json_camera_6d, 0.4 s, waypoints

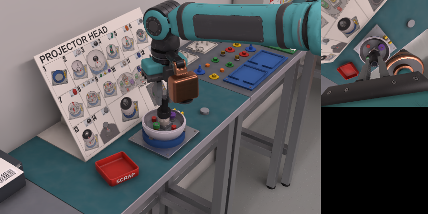R 10 -22 1263, -1 84 55, 92 -21 33, 21. Camera 803, 1 -84 -55
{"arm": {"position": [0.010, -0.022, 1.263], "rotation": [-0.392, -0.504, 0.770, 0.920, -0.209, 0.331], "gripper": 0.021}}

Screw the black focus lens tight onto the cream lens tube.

{"arm": {"position": [0.010, -0.015, 1.267], "rotation": [-0.391, -0.504, 0.770, 0.920, -0.209, 0.330], "gripper": 0.000}}
